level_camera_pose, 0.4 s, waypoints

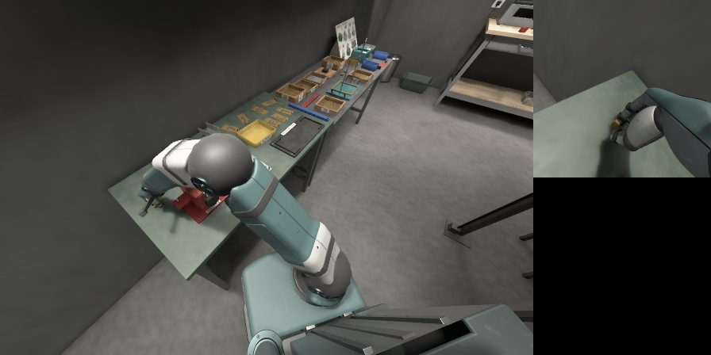R -435 633 349, 0 100 0, -90 0 45, 8, tips 16 34 124, 21 55 125, 4 58 126. Base. Camera 648, 0 79 61, 100 0 0
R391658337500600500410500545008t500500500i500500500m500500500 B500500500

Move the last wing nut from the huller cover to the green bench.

R391658337500600500410500544015t500495500i500505500m500505500
